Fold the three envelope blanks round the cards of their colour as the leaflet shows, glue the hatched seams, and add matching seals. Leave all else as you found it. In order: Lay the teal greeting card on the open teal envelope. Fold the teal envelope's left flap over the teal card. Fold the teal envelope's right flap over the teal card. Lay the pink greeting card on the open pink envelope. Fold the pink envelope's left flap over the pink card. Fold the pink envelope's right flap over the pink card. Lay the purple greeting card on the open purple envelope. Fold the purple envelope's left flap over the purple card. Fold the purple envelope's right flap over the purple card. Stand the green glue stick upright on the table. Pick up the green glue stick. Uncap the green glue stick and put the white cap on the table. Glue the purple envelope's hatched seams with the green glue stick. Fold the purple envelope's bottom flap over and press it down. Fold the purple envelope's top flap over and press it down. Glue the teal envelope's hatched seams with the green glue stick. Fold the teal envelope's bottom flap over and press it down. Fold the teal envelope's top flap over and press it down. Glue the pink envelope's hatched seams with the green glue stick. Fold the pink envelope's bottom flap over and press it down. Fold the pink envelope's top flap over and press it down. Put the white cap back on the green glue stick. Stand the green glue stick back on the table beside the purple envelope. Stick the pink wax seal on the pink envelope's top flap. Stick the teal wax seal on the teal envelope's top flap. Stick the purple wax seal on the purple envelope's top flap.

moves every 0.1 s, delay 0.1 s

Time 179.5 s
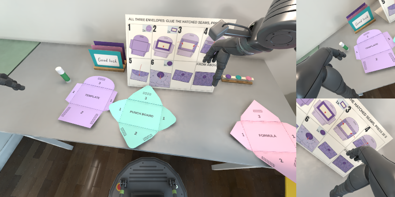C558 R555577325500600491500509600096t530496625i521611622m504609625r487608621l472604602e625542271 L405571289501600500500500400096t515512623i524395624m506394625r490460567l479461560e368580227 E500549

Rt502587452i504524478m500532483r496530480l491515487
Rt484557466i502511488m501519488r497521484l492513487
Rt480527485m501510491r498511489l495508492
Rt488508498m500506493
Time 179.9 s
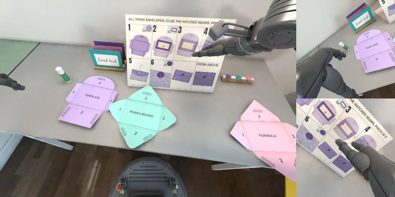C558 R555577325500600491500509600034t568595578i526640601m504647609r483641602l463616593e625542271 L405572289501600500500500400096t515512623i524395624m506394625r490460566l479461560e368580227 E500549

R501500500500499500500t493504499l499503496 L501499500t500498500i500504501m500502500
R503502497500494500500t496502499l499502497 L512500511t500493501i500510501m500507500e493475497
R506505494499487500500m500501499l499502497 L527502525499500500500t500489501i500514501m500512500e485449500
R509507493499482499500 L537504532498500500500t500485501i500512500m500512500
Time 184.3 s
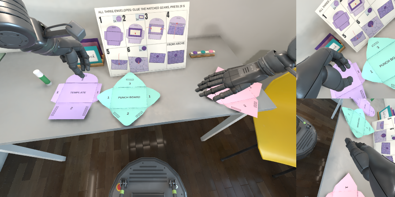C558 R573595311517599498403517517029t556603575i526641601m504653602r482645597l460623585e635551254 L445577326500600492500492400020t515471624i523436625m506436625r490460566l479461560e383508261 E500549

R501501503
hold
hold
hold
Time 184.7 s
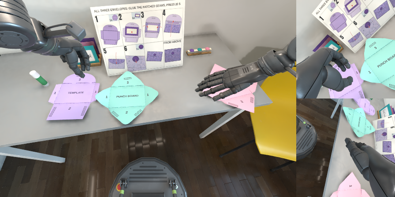C558 R573596311517599497403517517029t556603575i526641601m504653602r482645597l460623585e634550249 L444577326500600491500491400020t515471624i523436625m506436625r490460566l479461560e382507259 E500549

hold
hold
hold
hold
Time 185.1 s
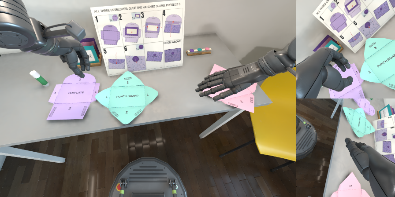C558 R573595311517599497403517517029t556603575i526641600m504653602r482645597l460623585e635551250 L444577326500600491500491400020t515471624i523436625m506436625r490460566l479461560e382508260 E500549

L489500517500499500500
L478501535
L473502542501499500500
L474501542501498500500
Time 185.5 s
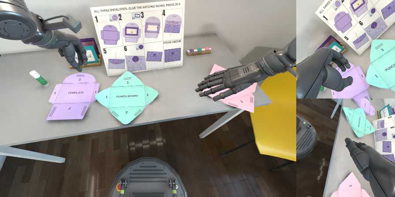C558 R573595311517599497403517517029t556603575i526641600m504653602r482645597l460623585e635551250 L439577336500600491501491400020t515471624i523436625m506436625r490460566l479461560e382509261 E500549

L474501542501498500500
L474501542501498499500
L474501542502498499500
L474501541
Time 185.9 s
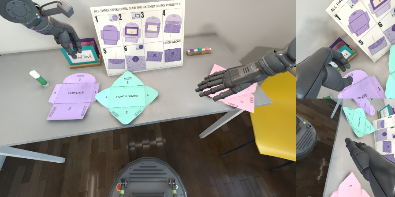C558 R573595311517599497403517517029t556603575i526641600m504653602r482645597l460623585e635551250 L427578354501600492504491400020t515471624i523436625m506436625r490460566l479461560e384512268 E500549

L474501541502499500500
L474501541501498500500
L475501541501498500500
L476504541502498500500
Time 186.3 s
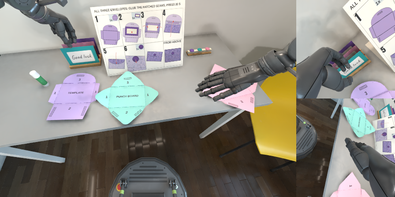C558 R573595311517599497403517517029t556603575i526641600m504653602r482645597l460623585e635551249 L416579372501600492506492400020t515471624i523436625m506436625r490460566l479461560e389516277 E500549

L483517536
L490529528
L496522515
L499507504
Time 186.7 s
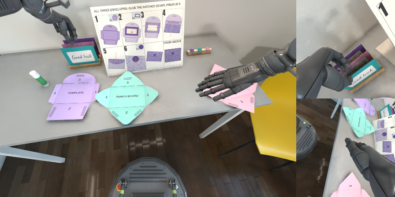C558 R573595310517599497403517517029t556603575i526641600m504653602r482645597l460623585e635550249 L410588386501600493507493400020t515471624i523436625m506436625r490460566l479461560e396525288 E500549

hold
hold
hold
hold
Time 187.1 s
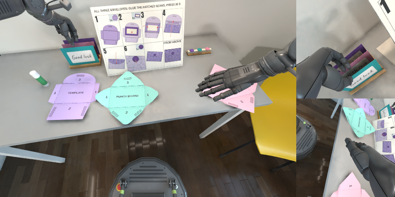C558 R573595311517599497403517517029t556603575i526641600m504653602r482645597l460623585e635550249 L410589387501600494507494400020t515471624i523436625m506436625r490460566l479461560e396526289 E500549

hold
L500499500
hold
hold
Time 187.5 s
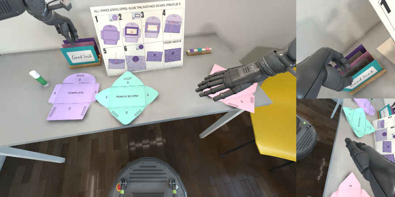C558 R573595311517599497403517517029t556603575i526641600m504653602r482645597l460623585e635550249 L410589387501600494507494400020t515471624i523436625m506436625r490460566l479461560e397526289 E500549

hold
L501507497
L501515495
L500519494
L500516495500499500500
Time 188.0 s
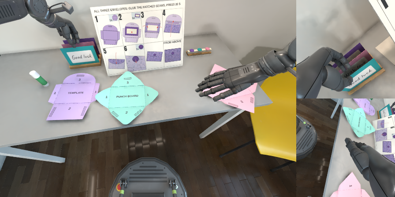C558 R573595311517599497403517517029t556603575i526641600m504653602r482645597l460623585e635550249 L410592386501600494507494400020t515471624i523436625m506436625r490460566l479461560e396527289 E500549

L500510496
hold
Ri500500499
L499509498497500500500
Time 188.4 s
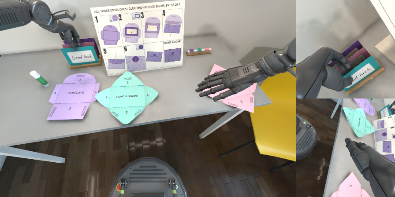C558 R573595311516599497403517517029t556603575i526641600m504653602r482645597l460623585e634551250 L410595386501600496508496400019t515471624i523436625m506436625r490460566l479461560e395528289 E500549

Lm501499501
Ri501504495
L499508496t500497500i500501501m501501501
Lt500495500i500503500m500504500
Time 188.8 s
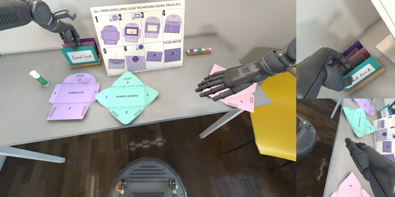C558 R573595311516599497403517517028t556603575i526640602m504653602r482645597l460623585e634551250 L410595387501600496508496400019t515470624i523436625m506436625r490460566l479461560e395528289 E500549

Lt500495500i500504500
Ri500503496 Lt500495500i500506500m500504501
Lt500496500m500503501
Lt500496500i500505500m500502501
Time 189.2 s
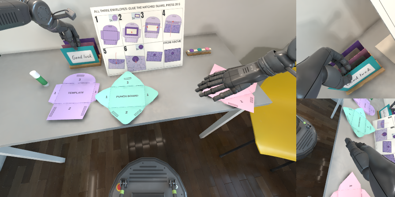C558 R573595311516599497403517517029t556603575i527641601m504653602r482645597l460623585e634551250 L410595386501600496508496400008t515465624i523441626m506443624r490460566l479461560e395528289 E500549

Lt500496500i500506500m500502502
Lt500496500i500506500m500501502
Li500505500m500498502
Lt500495498i500501499m500497501l500500499
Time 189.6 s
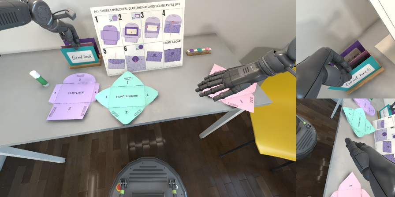C558 R573595311516599497403517517029t556603575i526641601m504653602r482645597l460623585e634551250 L410595386501600496508496400000t515462625i524447626m506449624r490460566l479461560e395528289 E500549

Lt501491497i499502498m500498500r500500497l500500498
Lt501488495i499503497m500500499l500500497
Li499504498r500500497
R496500500 L499506498i499505498m500502500r500500497l501500497
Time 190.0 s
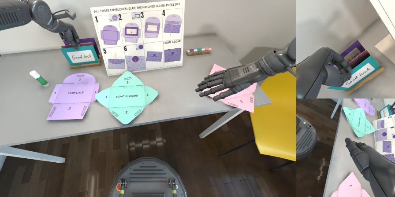C558 R573595311516599497403517517029t556603575i526641601m504653602r482645597l460623585e634551250 L410595386501600495508495400000t516459624i524447625m506449623r490460563l479461557e395528289 E500549

R479504502500501501500 L498492499t501490497r500500497
R460509505500502501500 L499476500m500502500r500500497l501499498
R451511506501502501500 L502459497m500503498r500500497l500500498
R451512505501502502500 L507456487498501500500
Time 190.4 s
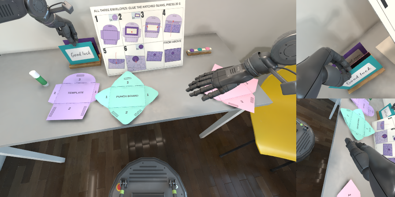C558 R562598312516599497403516519029t556603575i526641601m504653602r482645597l460623585e633551255 L411588386501600494508494401000t516459624i524447625m506448624r491460560l480460555e396526288 E500549

R452511504501502502500e482504535 L514471470496502500500t500491497m500504498r499499497l500500498
R451512505501502502500e479504537 L521490456495502499500e483485477
R451512505501502502500e477505536 L523502450495502499500
R452512506501502502500 L523504449494502499500r500499499l500499499
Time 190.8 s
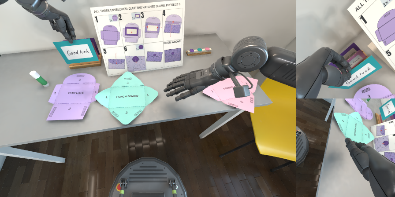C558 R541604315513599497403514522029t556603575i526641601m504653602r482645597l460623585e625553270 L418579372501599489506489401000t515459624i524447625m507448624r490459557l479460552e392518281 E500549

R452512506501502502500 L524503449494502499500
R453512506501502502500 L525502449494502499500
R453512505501502502500 L524503449494502499500t501491497r500498499l500499499
R452512506501502502500e464508529 L525503449494502499500
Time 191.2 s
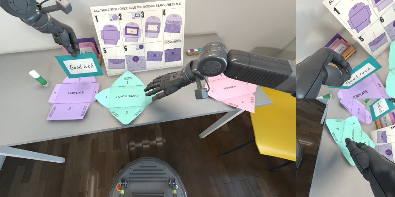C558 R520609318511599497404511525029t556603575i526641601m504653602r482645597l460623585e613557285 L428580350502598481503481402000t515459624i524447625m507448624r490459557l478459552e386513270 E500549

R451512506501502502500e462507527 L525503449493502499500
R455511505501502502500e464508523 L525503449494503499500
R473507503 L525503449494502499500
R491502501 L524503452494502500500i499504499m499505498
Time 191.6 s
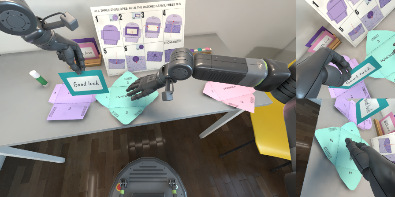C558 R501614320509600497404509528029t556603575i526641600m504653602r482645597l460623585e597560297 L438582328502596474499474404000t516459624i524447625m507448624r490457556l478459551e383511263 E500549

L516501469
L507500488
hold
L500499500499500499500
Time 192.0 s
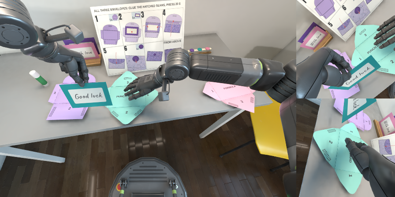C558 R500615320508600498404509528029t556603575i526641600m504653602r482645597l460623585e595561298 L443583318502595470498470405000t516459624i524447625m506448624r490457556l478459551e382509261 E500549

hold
hold
hold
hold
R502499499
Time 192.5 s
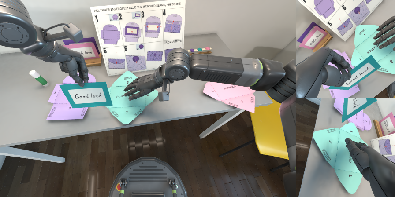C558 R500615320508600498404509528029t556603575i526641600m504653602r482645597l460623585e595561298 L443583318502595469497469405000t516459624i524447625m506448624r490457556l478459551e382509260 E500549

R502498499 L502499499
hold
hold
hold
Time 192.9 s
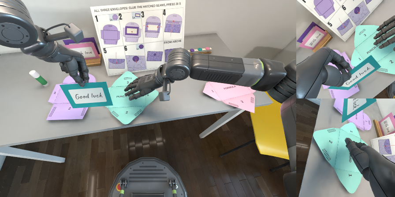C558 R500614320508600498404509528029t556603575i526641600m504653602r482645597l460623585e595561298 L444583318502595469498469405000t516459624i524447625m506448624r490457556l478459551e382509260 E500549

R501517499
R501533498500501500500 Lm500505497
R501531498
R501520499
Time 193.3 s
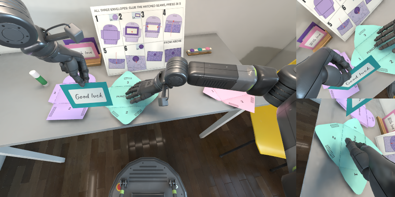C558 R500623320509600497405509529029t556603575i526641600m504653602r482645597l460623585e595565297 L444583318502595469497469405000t516459624i524447625m506449623r490457556l478459551e382509261 E500549

R501509499
R503504498
R508503493499500499500i500502497m500499502 L500499500
R515502488i501502497
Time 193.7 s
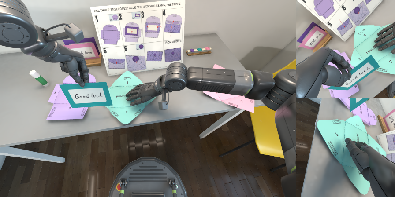C558 R501626320507600498404507529031t556603575i526642599m504656598r482645597l460623585e596568297 L444583318502595469497469405000t516459624i524447625m506449623r490457556l478459551e382509261 E500549

R520502485i501502497m501497504
R521501484i501502497m501496506
R521501484i501502496m501495506e517494489
R520501485i501502496m501494507 Le500502502
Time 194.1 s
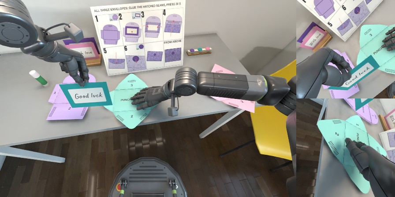C558 R508627314507600498404507529032t556603575i526643598m504657598r482645597l460623585e603568292 L444583318502595469497469405000t516459624i524447625m506449623r490457556l478459551e382509261 E500549

R520501485i501501496m501493508
R519502486i500499499m501494507
R513502490i500502496
R506498495i500501500m501493508
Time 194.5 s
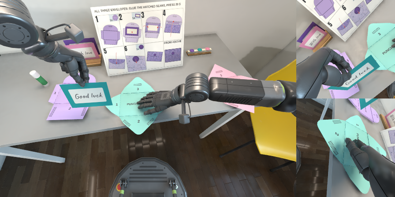C558 R515627309506600498404507529031t556603575i527642597m504656599r482645597l460623585e610566287 L444583318502595469497469405000t516459624i524447625m506449623r490457556l478459551e382510261 E500549

R503483498
R506468500499499498500m500492508
R520467504500496498500m500498502
R536476508499492497500m499503497
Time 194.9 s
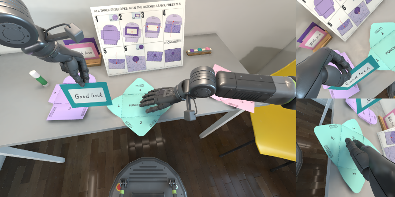C558 R518618309508600498404508527028t556603575i527644596m505648607r482645597l460623585e612563285 L444583318502595469497469405000t516459624i524447625m506449623r490457556l478459551e382510261 E500549

R546485511499490497500m500505495
R550490512499490497500
R551493512499490496500m500502498
R552493512500489496500e515492479
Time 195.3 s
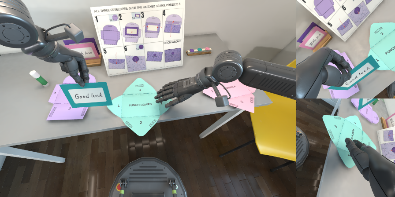C558 R537612314512599498402512514030t556603575i527644597m505653603r482645597l460623585e621557276 L444583318502595469498469405000t516459624i524447625m506449623r490457556l478459551e382510261 E500549

R551493512500489497500e513492481
R547493511500490497500
R530496507499493498500
hold
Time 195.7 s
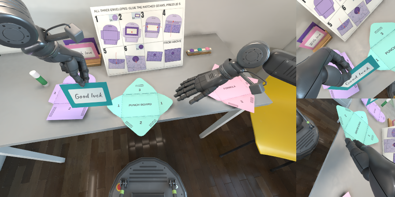C558 R558610319516599500401516499031t556603575i527644597m505654602r482645597l460623585e627555268 L444583318502595469498469405000t516459624i524447625m506449623r490457556l478459551e381510261 E500549

R500500499500500499500
R499499499
hold
Le506489498
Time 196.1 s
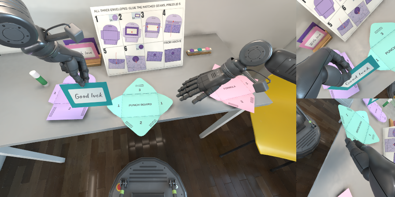C558 R559610319517599500401517498031t556603575i527644597m505654602r482645597l460623585e627555267 L444583318502595469498469405000t516459624i524447625m506449623r490457556l478459551e382510261 E500549

Le514477496
Le518472494
Le520473494
L500499499e522473494
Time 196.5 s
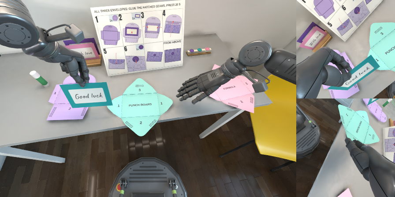C558 R559610320517599500401517498031t556603575i527644597m505654602r482645597l460623585e627555267 L444583318502595469497469405000t516459624i524447625m506449623r490457556l478459551e386502259 E500549

Le524474495
L499499498t500491497i499503499m499505497e523477495
L490498493500500494500e489503485
L479496487500500486500e452533471
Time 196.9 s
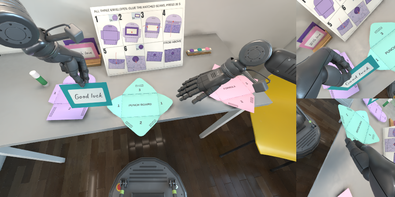C558 R559610319517599500401517498031t556603575i527644597m505654602r482645597l460623585e627555267 L443583318503595469497469405000t516459624i523447625m506449623r490457556l478459551e396491257 E500549

L471497484500500481500e439552461
L470497483500500481500
L474498483500500482500
L477497485500500484500e468560463
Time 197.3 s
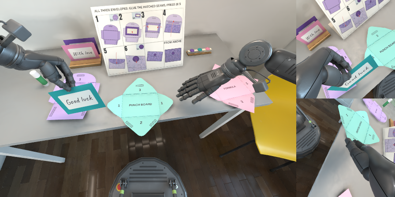C558 R559610319517599500401517498031t556603575i527644597m505654602r482645597l460623585e628555267 L433581311528591469489471405000t515459624i523446626m506449623r490457556l478459551e375510242 E500549

L479498487500500486500e478557469
L485498490499500489500e486548479
L490499491499501490500
L490499491499501491500
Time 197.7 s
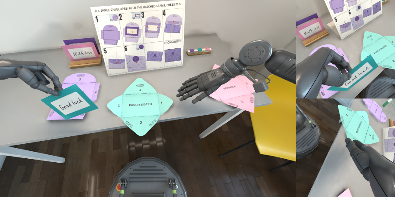C558 R559610320517599500401517498031t556603575i527644597m505654602r482645597l460623585e627555267 L426581307547583469483474405000t515459624i523446626m506449623r490457556l478459551e364535229 E500549

L494499493499500494500e501497489
L510501500498501499500e496526510
L524503506496502504500e493564534
L528503510496500506500e501580548
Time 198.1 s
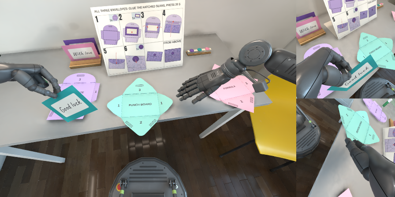C558 R559610320517599500401517498031t556603575i527644597m505654602r482645597l460623585e627555268 L427581305551579466480473406000t515459624i523446626m506449623r490457556l478459551e363539227 E500549

L534502513497500508500e514576562
L542504515496501510500
L549502517496501511500
L553504517495501513500
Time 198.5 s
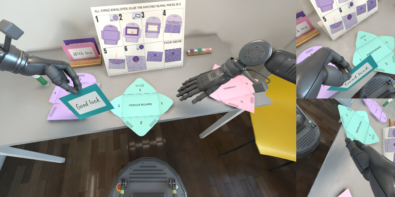C558 R559610320517599500402517498031t556603575i527644597m505654602r482645597l460623585e628555267 L443583311541583461483465408000t515459624i523446626m506449623r490457556l478459551e369569252 E500549

L554504517495502513500e546504571
L555504517495502513500e545486563
L554505517495502513500e543473554
L554506517495502513500e546466548
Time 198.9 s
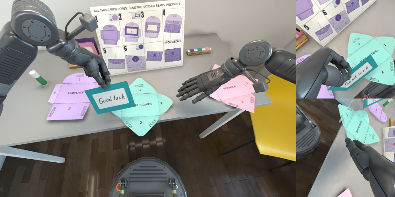C558 R559610319517599500401517498031t556603575i527644597m505654602r482645597l460623585e627555267 L465586318523585453489454412000t515459624i523446626m506449623r490457556l478459551e387572282 E500549

L554506517495502512500e549463542
L554506517496501512500e556466537
L543505514497501510500e550479526
L521502506
